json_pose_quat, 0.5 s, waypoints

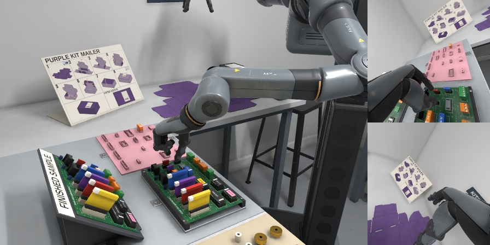R 507 -196 1239, 0 0 -100, 100 0 0, 96, tips 17 -13 122, 29 106 123, 6 107 125, -18 107 121. L 394 535 929, 8 -8 -99, -98 17 -9, 7, tips 17 -29 124, 25 -62 125, 6 -43 74, -13 -40 66. Base. Camera 159 1225 1342, 26 -88 -41, -96 -28 0
{"right": {"position": [0.507, -0.196, 1.239], "rotation": [0.000, -0.707, -0.707, 0.000], "gripper": 0.096, "thumb": [0.017, -0.013, 0.122], "index": [0.029, 0.106, 0.123], "middle": [0.006, 0.107, 0.125], "ring": [-0.018, 0.107, 0.121]}, "left": {"position": [0.394, 0.535, 0.929], "rotation": [0.005, -0.641, 0.766, -0.053], "gripper": 0.007, "thumb": [0.017, -0.029, 0.124], "index": [0.025, -0.062, 0.125], "middle": [0.006, -0.043, 0.074], "ring": [-0.013, -0.040, 0.066]}, "base": [0.000, 0.000, 0.000]}

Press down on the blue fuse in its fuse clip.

{"right": {"position": [0.508, -0.196, 1.239]}, "left": {"position": [0.394, 0.529, 0.927], "rotation": [0.004, -0.641, 0.766, -0.054], "gripper": 0.005, "thumb": [0.017, -0.032, 0.123], "index": [0.024, -0.062, 0.125]}}
